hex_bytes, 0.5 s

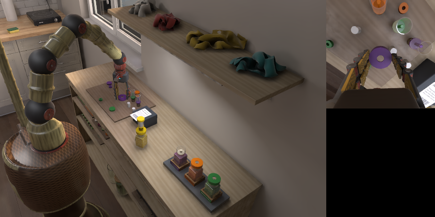R -247 1016 1487, 0 100 1, 98 1 -18, 56. Base. Camera 1112, 1 60 80, 100 -2 0

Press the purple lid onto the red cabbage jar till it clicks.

47EBA16B07EF7FA96AB28800800800
